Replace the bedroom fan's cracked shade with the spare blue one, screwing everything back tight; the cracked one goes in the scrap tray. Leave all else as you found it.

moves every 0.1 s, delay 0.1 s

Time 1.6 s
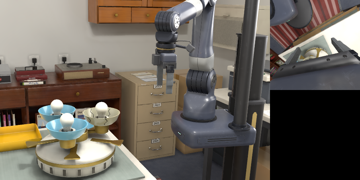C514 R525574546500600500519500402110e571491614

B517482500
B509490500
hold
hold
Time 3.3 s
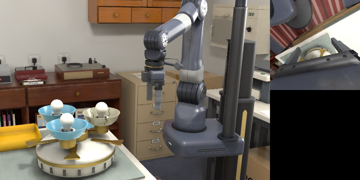C514 R521594549500600500519500402110e565508617

R500515501e502521503
R500508501e502513502
hold
hold
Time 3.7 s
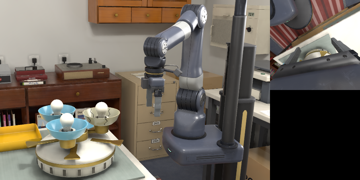C514 R521596549500600500519500402110e565514618

hold
hold
R489492502500513500462
R478482502500528500500
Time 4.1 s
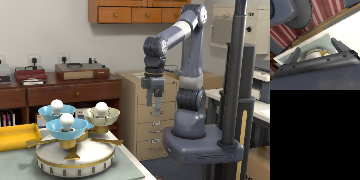C514 R518594549500600500505500400100e565514617

R472477503500542500500
R471477503500551500500
R470476504500555500500
R470478504500556500500
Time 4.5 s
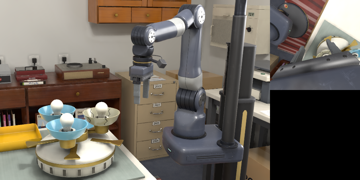C514 R505583551500600500435500424072e561514615

R468482504500556500500
R465487504500556500500
R463492504500556501500
R463496504500556501500
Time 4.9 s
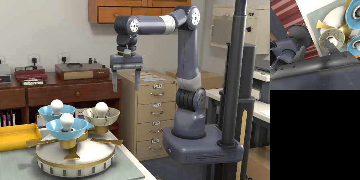C514 R490578552500600500400500498072e554516610

R462499504500557500500
R463500504500553500500
R467501503500540500500
R474501503500525501500
